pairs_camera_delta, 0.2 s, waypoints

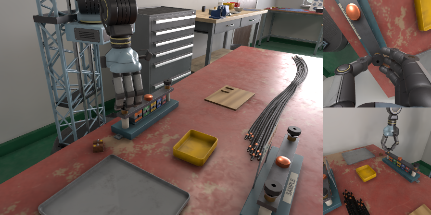R -121 -22 793, -1 90 44, 46 39 -80, 29, tips 0 -25 175, 30 18 177, 0 27 179, -30 18 176. Camera 477, 3 -88 -47

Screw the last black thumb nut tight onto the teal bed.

position x=-1 y=+1 z=+0 rotation rx=-0.9 ry=+22.3 rz=+12.3 grip=-15 thumb thumb_x=+0 thumb_y=+3 thumb_z=-1 index index_x=+0 index_y=+2 index_z=+1 middle middle_x=+0 middle_y=-7 middle_z=-2 ring ring_x=+0 ring_y=+2 ring_z=+0
